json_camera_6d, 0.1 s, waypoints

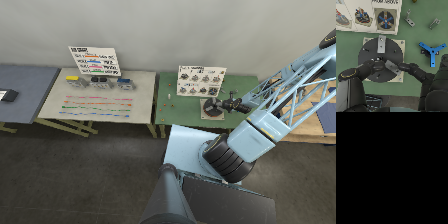R 479 -67 1021, 2 -11 99, 100 4 -2, 30, tips 0 -28 158, 30 125 157, 0 25 160, -30 124 157. Camera 1071, 0 -38 -92
{"arm": {"position": [0.479, -0.067, 1.021], "rotation": [0.035, -0.994, -0.107, 0.999, 0.037, -0.017], "gripper": 0.030, "thumb": [0.000, -0.028, 0.158], "index": [0.030, 0.125, 0.157], "middle": [0.000, 0.025, 0.160], "ring": [-0.030, 0.124, 0.157]}}

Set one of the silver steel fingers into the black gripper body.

{"arm": {"position": [0.487, -0.067, 1.016], "rotation": [0.034, -0.994, -0.107, 0.999, 0.036, -0.014], "gripper": 0.030, "thumb": [0.000, -0.028, 0.158], "index": [0.030, 0.125, 0.157], "middle": [0.000, 0.025, 0.160], "ring": [-0.030, 0.124, 0.158]}}
